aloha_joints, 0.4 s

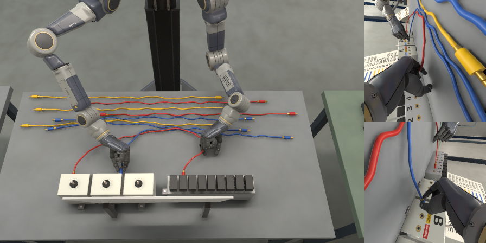R joints 36 87 -132 71 62 18 -31, 661 -151 49, 81 2 -58, 0 100 4, 1, tips 15 35 125, 16 58 126, 7 44 67, -10 41 60, -22 40 54. L joints 28 19 -15 83 55 -68 -119, 585 204 18, 73 3 -68, -7 100 -4, 18, tips 15 -24 124, 14 -70 125, 7 -43 74, -10 -40 66, -21 -39 59. Torso joints 607. Base. Camera 1076 81 1202, -47 1 -88, 1 100 0
[0.492, 0.332, -0.269, 1.447, 0.953, -1.180, -2.085, 0.19, 0.015, -0.024, 0.124, 0.014, -0.070, 0.125, 0.007, -0.043, 0.074, -0.010, -0.040, 0.066, -0.021, -0.039, 0.059, 0.633, 1.524, -2.304, 1.231, 1.083, 0.313, -0.536, 0.01, 0.015, 0.035, 0.125, 0.016, 0.058, 0.126, 0.007, 0.044, 0.067, -0.010, 0.041, 0.060, -0.022, 0.040, 0.054, 0.607, 0.000, 0.000, 0.000]

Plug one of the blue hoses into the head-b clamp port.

[0.493, 0.329, -0.268, 1.446, 0.955, -1.179, -2.090, 0.18, 0.015, -0.023, 0.124, 0.014, -0.068, 0.125, 0.007, -0.043, 0.074, -0.010, -0.041, 0.066, -0.021, -0.039, 0.059, 0.557, 1.585, -2.407, 1.169, 1.001, 0.399, -0.314, 0.00, 0.015, 0.043, 0.123, 0.017, 0.050, 0.124, 0.007, 0.044, 0.066, -0.010, 0.042, 0.059, -0.022, 0.041, 0.053, 0.609, 0.000, 0.000, 0.000]
